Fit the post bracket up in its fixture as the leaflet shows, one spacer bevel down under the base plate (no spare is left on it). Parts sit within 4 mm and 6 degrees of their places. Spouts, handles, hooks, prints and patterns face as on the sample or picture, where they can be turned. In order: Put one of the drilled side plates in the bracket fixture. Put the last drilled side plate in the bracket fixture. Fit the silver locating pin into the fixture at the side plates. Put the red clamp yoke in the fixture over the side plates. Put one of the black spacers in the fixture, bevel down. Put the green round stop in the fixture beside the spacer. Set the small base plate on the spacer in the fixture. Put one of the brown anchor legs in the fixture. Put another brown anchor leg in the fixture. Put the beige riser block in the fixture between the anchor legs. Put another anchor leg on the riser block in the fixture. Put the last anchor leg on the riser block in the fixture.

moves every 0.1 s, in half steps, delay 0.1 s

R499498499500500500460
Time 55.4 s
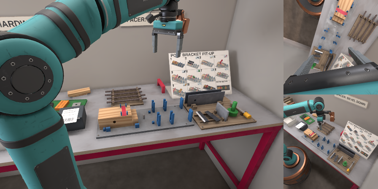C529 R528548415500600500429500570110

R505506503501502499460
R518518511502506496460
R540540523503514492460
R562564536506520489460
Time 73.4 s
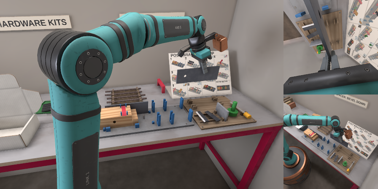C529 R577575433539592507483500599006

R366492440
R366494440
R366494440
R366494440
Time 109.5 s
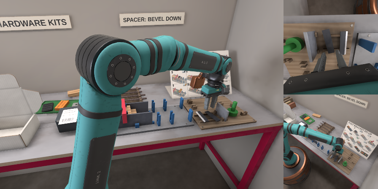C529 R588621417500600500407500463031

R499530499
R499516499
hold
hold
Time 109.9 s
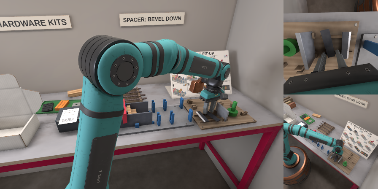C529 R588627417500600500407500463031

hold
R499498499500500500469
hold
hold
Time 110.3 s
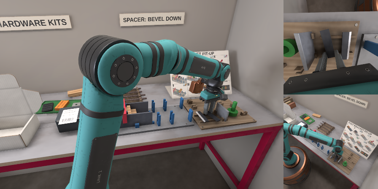C529 R588627417500600500407500463024

hold
R497490500
R497474500
R497460500
R499452499
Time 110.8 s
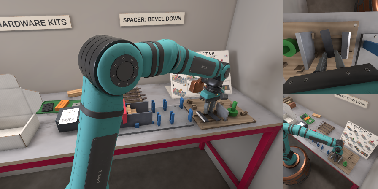C529 R588624417500600500407500463024

R499458499
hold
hold
hold
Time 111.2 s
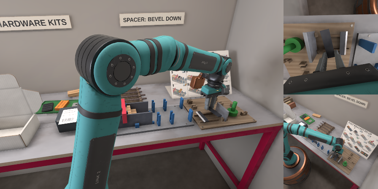C529 R588619416500600500407500463024

hold
R482484500499500501500
R462470499497502505500
R425450500497504511500
R395438500496508517500
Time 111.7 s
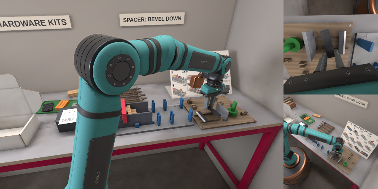C529 R585617417498600499407498464024

R371438500495510521500
R357448499493510522500
R350464500493510522500
R347478500494510524500
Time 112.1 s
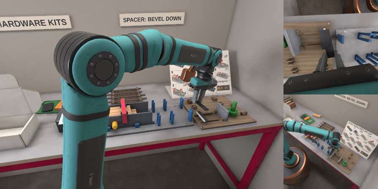C529 R565608417488599497406487469024

R344488500494510524500
R343494501493510525500
R341496500493510525500
R341496500494510524500
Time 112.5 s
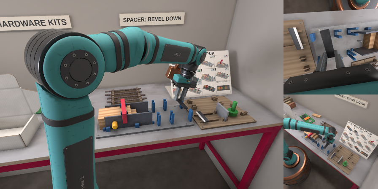C529 R541607417475597494407475474024

R341494500494510524500
R344494500494510524500
R353496500494510524500
R365498499495510521500
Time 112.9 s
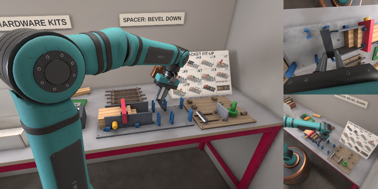C529 R516606417463593493409463480024

R392502500496508517500
R421504498498506513500
R455504500
hold
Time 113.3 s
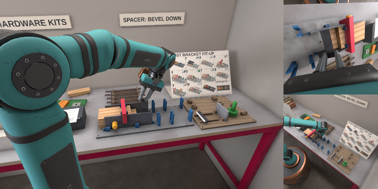C529 R499607417455589493412455485024

hold
R497496497
hold
hold
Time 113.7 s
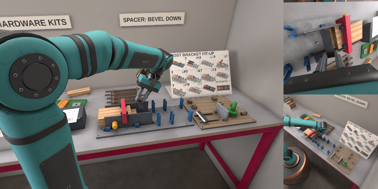C529 R497607418454589493413453485024

hold
R501508499
R501518499
R500526497499500501500
R500530497
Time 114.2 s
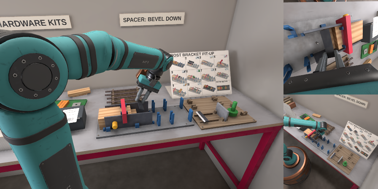C529 R498609417454589493413453485024

R500530497
R500528497
R499518499
R499508499
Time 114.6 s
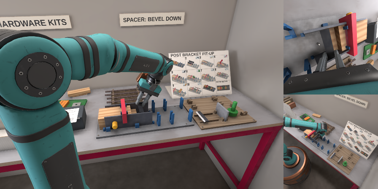C529 R498614417453588492413453486024

hold
hold
hold
R501504499500504500500
R501512499500510500500
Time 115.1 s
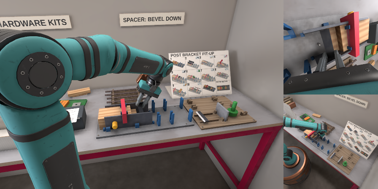C529 R498615417454588493413453486024

R504520499500518500500
R504526499500524500500
R504526499500522500500
R501526499
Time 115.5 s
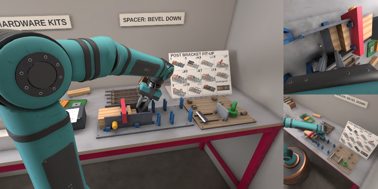C529 R499619418453588498412453497024

R500524497
R500524497500502497500
R500522497500502494500
R500522497501500489500
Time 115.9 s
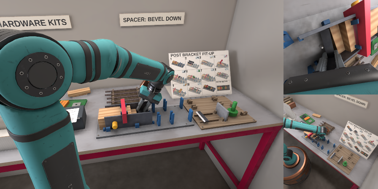C529 R499623417454589499411454498024

R499522499501500480500
R499522499501500475500
R499518499501500475500
R500512500501500480500
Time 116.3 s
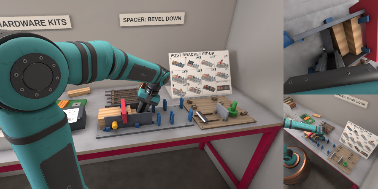C529 R499627417464593499407464498024

hold
R500502500500500494500
hold
R500498497
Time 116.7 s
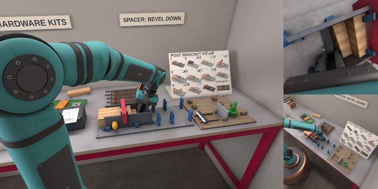C529 R499628418469595500405469498024

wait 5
R500500497
hold
hold
R500500497500500500510
R500500497499500499504
